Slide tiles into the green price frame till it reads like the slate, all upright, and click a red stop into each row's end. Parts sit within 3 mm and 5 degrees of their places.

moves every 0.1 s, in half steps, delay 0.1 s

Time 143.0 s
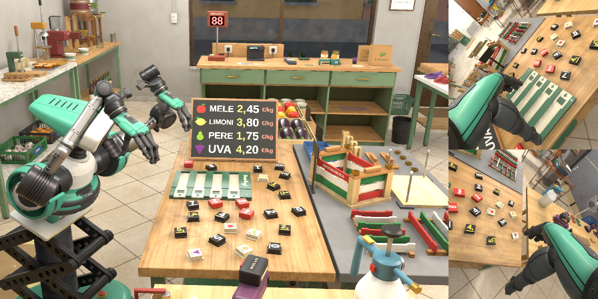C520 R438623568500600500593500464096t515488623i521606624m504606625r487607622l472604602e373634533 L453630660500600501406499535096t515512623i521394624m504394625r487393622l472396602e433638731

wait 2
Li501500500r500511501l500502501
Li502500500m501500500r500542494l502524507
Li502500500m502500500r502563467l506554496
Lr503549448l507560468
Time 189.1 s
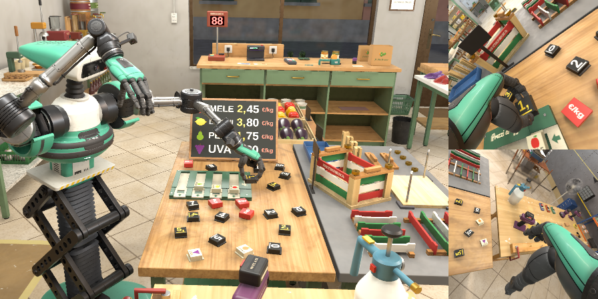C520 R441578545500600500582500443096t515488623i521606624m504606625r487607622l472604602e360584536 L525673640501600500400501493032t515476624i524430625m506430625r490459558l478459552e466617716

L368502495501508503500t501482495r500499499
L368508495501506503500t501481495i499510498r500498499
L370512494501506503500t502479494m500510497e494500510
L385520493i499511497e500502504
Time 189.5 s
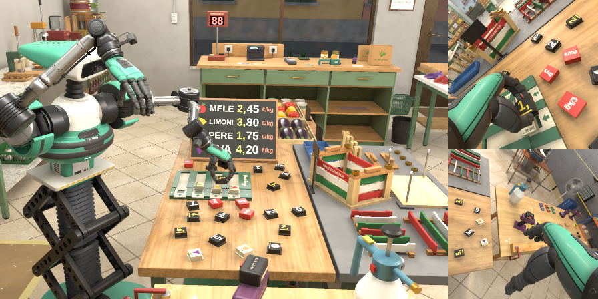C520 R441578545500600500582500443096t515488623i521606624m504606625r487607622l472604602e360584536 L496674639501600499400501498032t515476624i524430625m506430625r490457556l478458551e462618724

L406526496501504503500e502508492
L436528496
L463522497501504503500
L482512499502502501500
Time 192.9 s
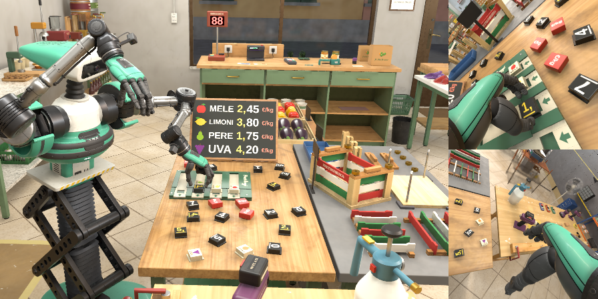C520 R441578545500600500582500443096t515488623i521606624m504606625r487607622l472604602e360584536 L477681646500600500400500498047t515484624i524423625m507422625r490461564l479461559e458620730

L488480395500468500500i500497500r500499501
L487504392502468501500r500499501
L488514411500472500500
L490516440500482500500e510508416
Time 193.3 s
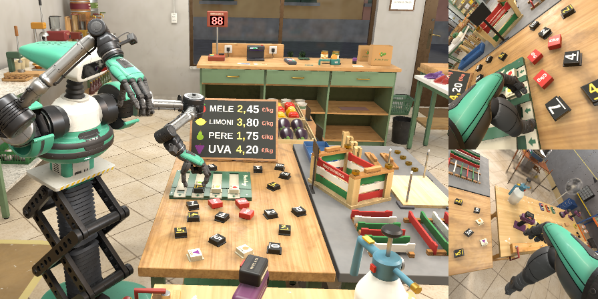C520 R441578544500600500582500443096t515488623i521606624m504606625r487607622l472604602e360584536 L475676627500600500403500477053t515487624i524419625m507419625r490460565l478461560e469621704

L492512466500490500500e505496450
L496506486e502492476
L499502497498498499500e500500496
hold
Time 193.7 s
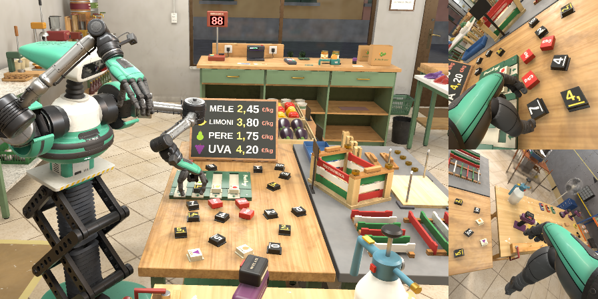C520 R441578545500600500582500443096t515488623i521606624m504606625r487607622l472604602e360584536 L474679618500600500406500467053t515487624i524419625m507419625r490460566l479461560e471621691

L500500500
L500502500
L502516501500502500500
L503532502
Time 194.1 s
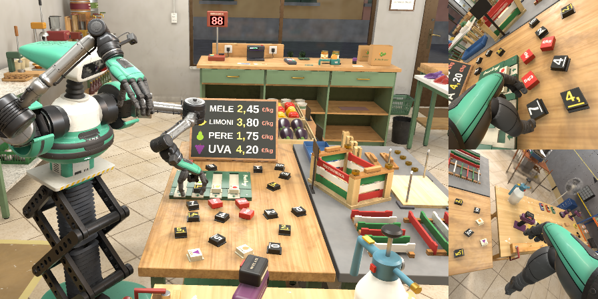C520 R441578545500600500582500443096t515488623i521606624m504606625r487607622l472604602e360584536 L474679618500600500406500467053t515487624i524419625m507419625r490460566l479461560e471621691

L502542501
L500542500t500496500i500503500m500503500
L500534500t500491500i500509500m500508500
L500522500t500498500i500501500m499500500
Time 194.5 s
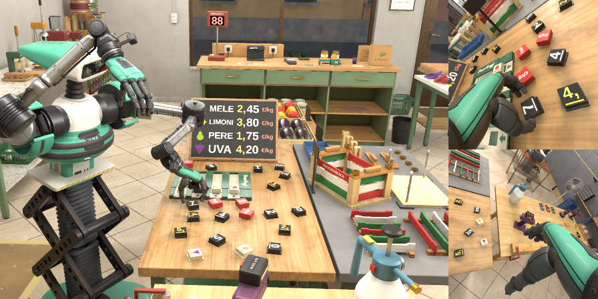C520 R441578545500600500582500443096t515488623i521606624m504606625r487607622l472604602e360584536 L474687618500600500405500468052t515487624i524420625m507420625r490460566l479461560e470625691

L499512502t501491499i499503500m499503499r500500499l500500498
Lt500497500i500504500m500504500r500500501l501500500
L500500500t500497500i500504500m500504500r500500501
Lt500503500i500499500m500504500l500500501
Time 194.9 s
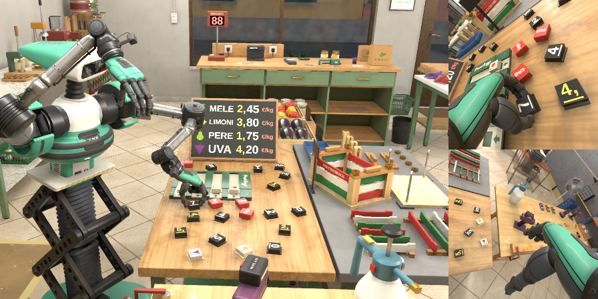C520 R441578545500600500582500443096t515488623i521606624m504606625r487607622l472604602e360584536 L474690618500600500405500468039t515479624i524426625m506425625r490460565l479461559e470627691

Lt500495500i500501500m500501500r500500499
Lt501486498i499506499m500504499r500500497l500500497
L500498500t502478495i499511498m500507498
L500488500m500509497r500500497
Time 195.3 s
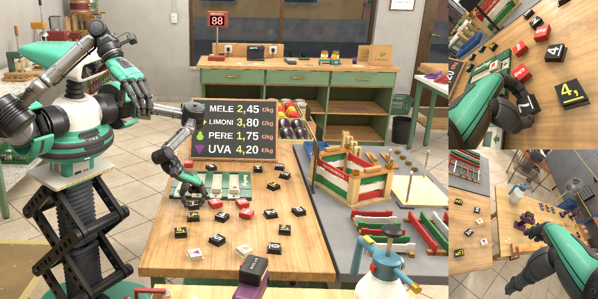C520 R441578545500600500582500443096t515488623i521606624m504606625r487607622l472604602e360584536 L474690618500600500405500468037t515478624i524427625m506427625r490460565l479461559e470627691

L500476500500504500500t501480495i499512498m500511497r500500497l501499497
L500466500500516500500r500500497e503476515
L499464502500532500500r500500497l501499498e502470529
L499464502500548500500r500500497l500500498e499472547
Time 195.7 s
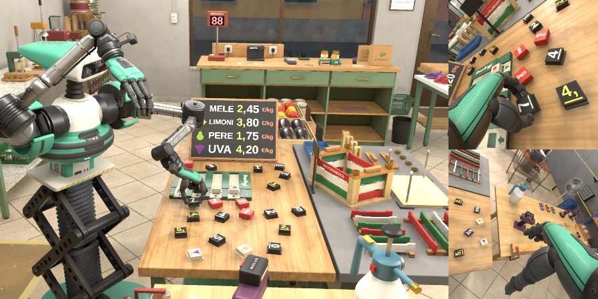C520 R441578545500600500582500443096t515488623i521606624m504606625r487607622l472604602e360584536 L474686618500600500404500473035t515477624i524427625m507427625r490460561l479460555e471624693

L500468504500562500500e493476562
L502470508501568498500r500499497l500500498e488478576
L502474513500568500500e481482579
L503476515500568500500e476484585
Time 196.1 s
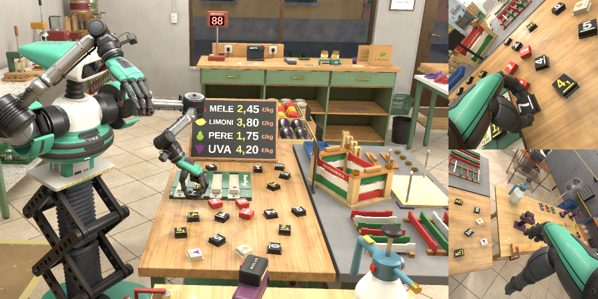C520 R441578545500600500582500443096t515488623i521606624m504606625r487607622l472604602e360584536 L474679619500600500401500515035t515477624i524428625m507427625r491460558l479460553e469619705

L504482521500568500500t502480495m499510497r499499499l500499499e467490587
L506492526498568499500e460494588
L507500529497568501500
L507508529499568502500i499511498r500498499
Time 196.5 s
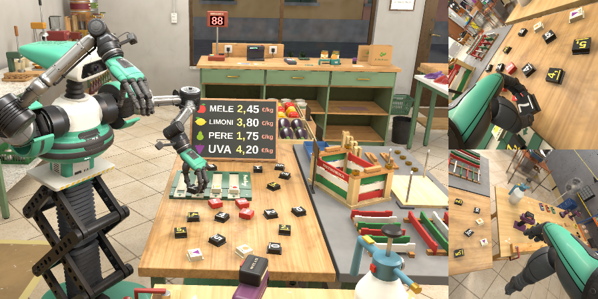C520 R441578545500600500582500443096t515488623i521606624m504606625r487607622l472604602e360584536 L475676623500600501421500561035t515477624i524428625m506427625r490458556l478459551e463616723

L508510527499568502500
L508514527500568500500
L507514524500566500500
L506512522499558502500
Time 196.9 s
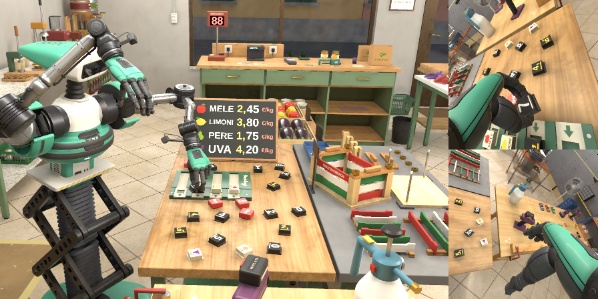C520 R441578545500600500582500443096t515488623i521606624m504606625r487607622l472604602e360584536 L476678629500600501462499592035t515477624i524428626m506427625r490457556l478459551e456616734

L505510519499550502500
L502508513498536499500
L501506507498522499500t502481495m500509497
L501502503
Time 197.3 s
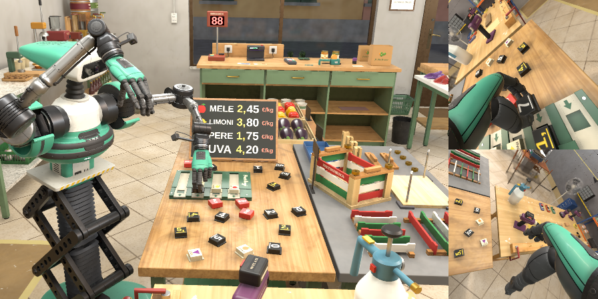C520 R441578545500600500582500443096t515488623i521606624m504606625r487607622l472604602e360584536 L477680633500600500497500600035t515477624i524428626m506427625r490457556l478459551e454617736

hold
L500500500502500501500
hold
hold
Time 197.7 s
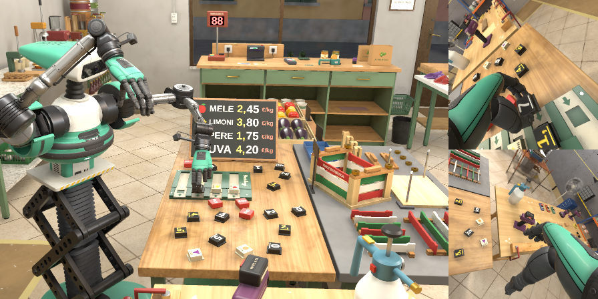C520 R441578545500600500582500443096t515488623i521606624m504606625r487607622l472604602e360584536 L478680633500600500501500600035t515477624i524428626m506427625r490457556l478459551e455617735

L498518503499500493500
L498534508500500488500
L498530508500500491500
L498518503
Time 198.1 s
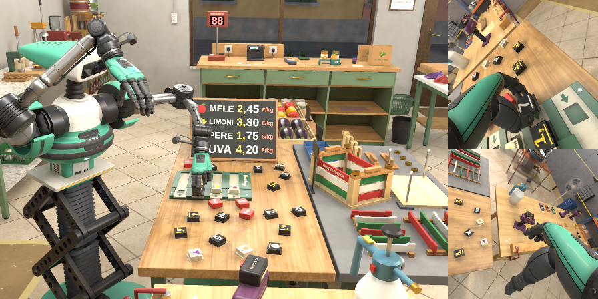C520 R441578545500600500582500443096t515488623i521606624m504606625r487607622l472604602e360584536 L478684634504600500502500600035t515477624i524428626m506427625r490457556l478459551e454618736

L496508500499500502500
L493502501499500506500
L496502503500500512500
L503504504501500514500t501485496i499508498m500507498
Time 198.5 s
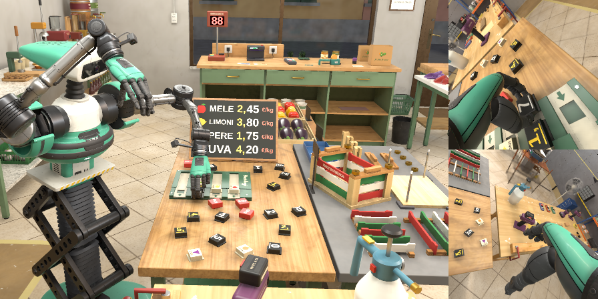C520 R441578545500600500582500443096t515488623i521606624m504606625r487607622l472604602e360584536 L477687634503600499502500600035t515477624i524428626m506427625r490457556l478459551e454618736

L503504511500500512500t501495499i500503499m500502499
L503502520t500501500i500499500m500499500
L501502535i500499500m500499500
L501500547t500502500i500498500m500498500
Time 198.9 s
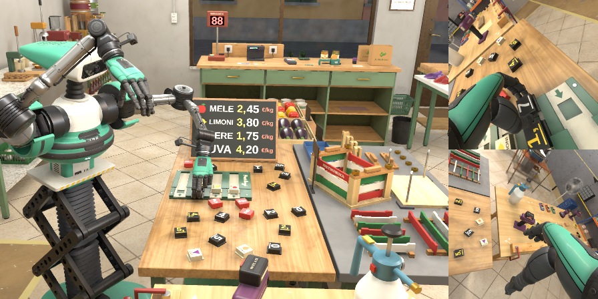C520 R441578544500600500582500443096t515488623i521606624m504606625r487607622l472604602e360584536 L477688636496600500501500600037t515478624i524427625m506426625r490457556l478459551e454618737

L501500551t500502500i500498500m500498500
L501500551t500506500i500495500m500495500r500501501l500501501
L501500551t500506500i500496500r500501502l500501504
L500500548m500498500r500502506l500501503
